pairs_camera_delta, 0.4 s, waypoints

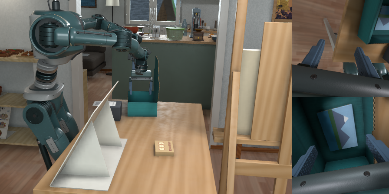R -29 -26 1839, -3 96 28, -100 -1 -7, 97. L -69 -151 2053, -4 100 2, -9 2 -100, 60. Base. Camera 590, 2 -96 -28

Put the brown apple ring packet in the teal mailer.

R: position x=-4 y=+22 z=-151 rotation rx=-0.1 ry=+0.0 rz=+0.2 | L: position x=+0 y=+0 z=+0
